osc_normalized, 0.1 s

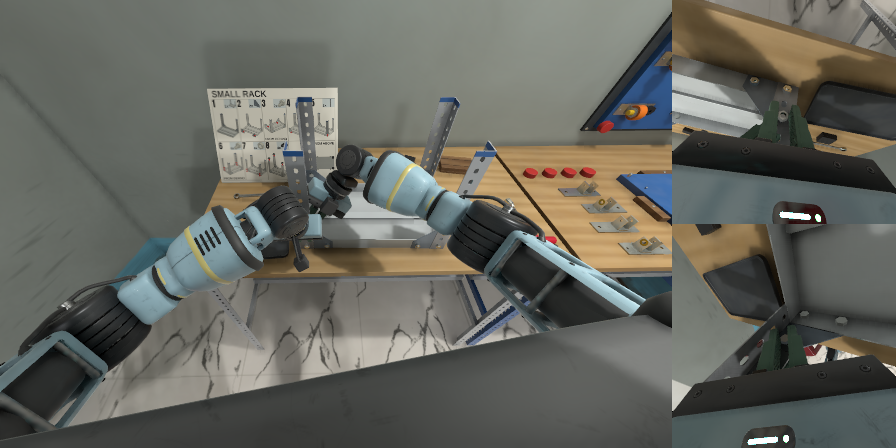R 578 -12 81, -13 62 -78, -14 -79 -60, 12. L 541 0 77, 42 -13 -90, 17 98 -6, 16. Base. Head -10 49. Camera 140 -14 577, 65 -11 -75, -17 -99 0

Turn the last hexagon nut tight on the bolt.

[0.000, 0.000, 0.000, 0.000, 0.000, 0.000, 1.00, -0.002, -0.004, -0.007, 0.118, -0.019, 0.001, 1.00, 0.000, 0.000, 0.000, 0.000, 0.000]
